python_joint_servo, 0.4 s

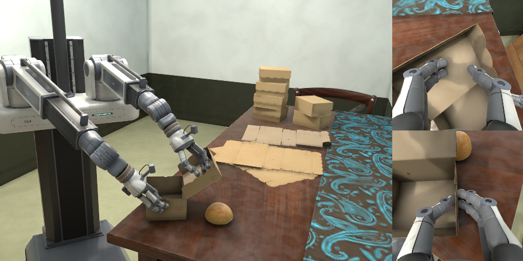R joints -19 74 200 44 -52 17, 674 182 55, 24 66 -71, 94 -34 0, 0, tips 0 -9 145, 12 6 147, -12 6 147. L joints 8 81 51 -25 -41 127, 658 326 150, 60 37 -71, 53 -85 0, 36, tips 0 27 146, 12 -26 146, -12 -26 146. Torso joints 671. Camera 1625 -199 652, -84 44 -32, 45 89 3
right.servo_j([-0.327, 1.292, 0.200, 0.769, -0.903, 0.303])
right.gripper.move(0.000)
right.move_thumb(0.000, -0.009, 0.145)
right.move_index(0.012, 0.006, 0.147)
right.move_middle(-0.012, 0.006, 0.147)
left.servo_j([0.140, 1.407, 0.051, -0.443, -0.716, 2.220])
left.gripper.move(0.036)
left.move_thumb(0.000, 0.027, 0.146)
left.move_index(0.012, -0.026, 0.146)
left.move_middle(-0.012, -0.026, 0.146)
torso.move(0.671)

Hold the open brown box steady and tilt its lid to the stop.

right.move_thumb(0.000, -0.002, 0.142)
right.move_index(0.012, -0.001, 0.144)
right.move_middle(-0.012, 0.001, 0.144)
left.servo_j([0.149, 1.399, 0.054, -0.440, -0.705, 2.214])
left.move_thumb(0.000, 0.027, 0.145)
